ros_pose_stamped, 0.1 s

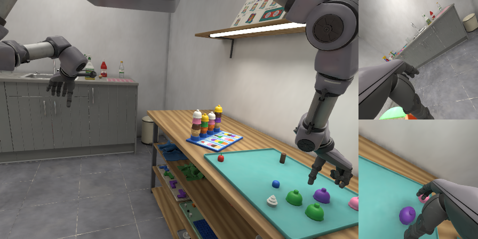R 7 -656 854, 1 0 -100, 0 -100 0, 84, tips 15 -3 125, 25 96 126, 5 96 125, -11 40 66, -27 38 60. L 312 333 1008, 9 21 -97, -76 -61 -21, 96, tips 15 12 123, 26 -105 124, 5 -106 125, -16 -106 122, -40 -102 103. Base. Camera -623 -117 1211, 96 -5 -27, -3 -100 8
right_pose: {position: {x: 0.0070, y: -0.6564, z: 0.8544}, orientation: {x: -1.000, y: 0.001, z: -0.003, w: 0.001}}
right_gripper: {position: 0.0841}
right_thumb: {thumb_x: 0.0147, thumb_y: -0.0031, thumb_z: 0.1248}
right_index: {index_x: 0.0250, index_y: 0.0959, index_z: 0.1257}
right_middle: {middle_x: 0.0050, middle_y: 0.0961, middle_z: 0.1253}
right_ring: {ring_x: -0.0113, ring_y: 0.0398, ring_z: 0.0657}
right_little: {little_x: -0.0270, little_y: 0.0375, little_z: 0.0596}
left_pose: {position: {x: 0.3121, y: 0.3333, z: 1.0077}, orientation: {x: -0.898, y: 0.423, z: 0.005, w: 0.117}}
left_gripper: {position: 0.0960}
left_thumb: {thumb_x: 0.0150, thumb_y: 0.0120, thumb_z: 0.1231}
left_index: {index_x: 0.0259, index_y: -0.1054, index_z: 0.1244}
left_middle: {middle_x: 0.0050, middle_y: -0.1062, middle_z: 0.1253}
left_ring: {ring_x: -0.0161, ring_y: -0.1063, ring_z: 0.1217}
left_little: {little_x: -0.0397, little_y: -0.1020, little_z: 0.1032}
base: {forward: 0.0000, left: 0.0000, turn_left: 0.000}

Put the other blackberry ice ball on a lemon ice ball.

right_pose: {position: {x: 0.0075, y: -0.6570, z: 0.8484}, orientation: {x: -1.000, y: 0.000, z: -0.003, w: 0.001}}
right_gripper: {position: 0.0831}
right_thumb: {thumb_x: 0.0148, thumb_y: -0.0021, thumb_z: 0.1248}
right_index: {index_x: 0.0251, index_y: 0.0949, index_z: 0.1257}
right_middle: {middle_x: 0.0050, middle_y: 0.0947, middle_z: 0.1253}
right_ring: {ring_x: -0.0115, ring_y: 0.0396, ring_z: 0.0655}
right_little: {little_x: -0.0271, little_y: 0.0375, little_z: 0.0597}
left_pose: {position: {x: 0.3119, y: 0.3333, z: 1.0080}, orientation: {x: -0.898, y: 0.423, z: 0.005, w: 0.117}}
base: {forward: -0.0001, left: 0.0001, turn_left: 0.000}
